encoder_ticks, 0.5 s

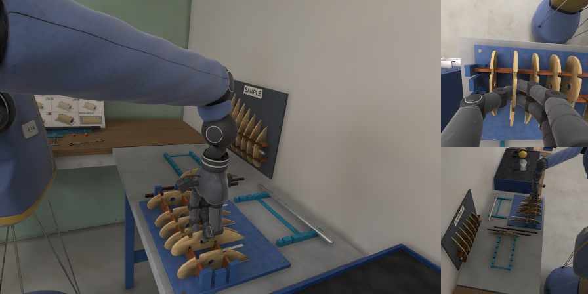R joints 136 61 -132 121 -78 20 45, 611 -416 88, -2 5 -100, -17 98 6, 0, tips 0 -12 176, 15 11 178, -15 11 178. Torso joints 575. Base. Camera 439 -945 497, 32 89 -32, 95 -30 11
3601,2742,545,3428,1166,2277,2557,0,0,-12,176,15,11,178,-15,11,178,575,0,0,2048

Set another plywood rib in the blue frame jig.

3586,2743,532,3432,1188,2256,2562,0,0,9,165,15,-5,170,-15,-6,170,575,0,0,2048
